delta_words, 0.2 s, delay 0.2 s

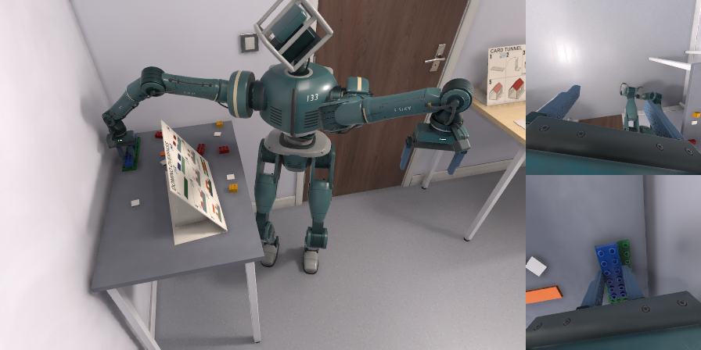R -634 900 1138, 0 100 -1, -97 0 -24, 30. L 421 570 650, 0 100 0, -98 0 20, 110. Base. Camera 947, -2 67 74, 100 3 0

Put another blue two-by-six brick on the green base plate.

R left 4 down 7 away 3 cw 2 close 30 L right 0
